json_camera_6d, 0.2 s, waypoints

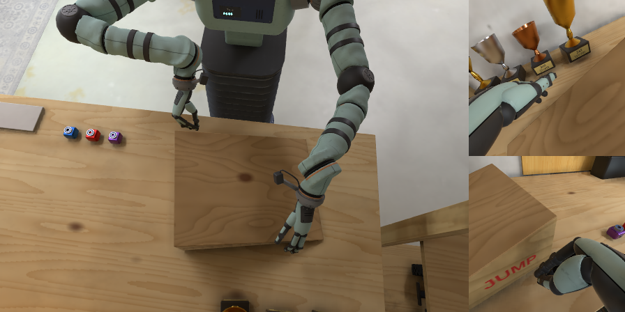R -111 -88 851, 50 61 62, -79 62 4, 0, tips 11 39 103, 19 43 106, 3 43 106. L 134 185 755, -30 39 87, -13 -92 36, 8, tips 58 -74 73, 25 -92 100, 5 -98 106. Camera 819, -1 -37 -93
{"right": {"position": [-0.111, -0.088, 0.851], "rotation": [0.357, 0.503, -0.787, -0.787, 0.616, 0.036], "gripper": 0.000, "thumb": [0.011, 0.039, 0.103], "index": [0.019, 0.043, 0.106], "middle": [0.003, 0.043, 0.106]}, "left": {"position": [0.134, 0.185, 0.755], "rotation": [-0.944, 0.005, -0.330, -0.131, -0.923, 0.363], "gripper": 0.008, "thumb": [0.058, -0.074, 0.073], "index": [0.025, -0.092, 0.100], "middle": [0.005, -0.098, 0.106]}}

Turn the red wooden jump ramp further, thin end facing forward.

{"right": {"position": [-0.110, -0.076, 0.851], "rotation": [0.357, 0.502, -0.788, -0.787, 0.616, 0.036], "gripper": 0.000, "thumb": [0.011, 0.039, 0.102], "index": [0.019, 0.042, 0.105], "middle": [0.003, 0.042, 0.105]}, "left": {"position": [0.137, 0.189, 0.772], "rotation": [-0.944, 0.005, -0.330, -0.131, -0.923, 0.363], "gripper": 0.008, "thumb": [0.058, -0.074, 0.073], "index": [0.024, -0.091, 0.101], "middle": [0.005, -0.098, 0.106]}}
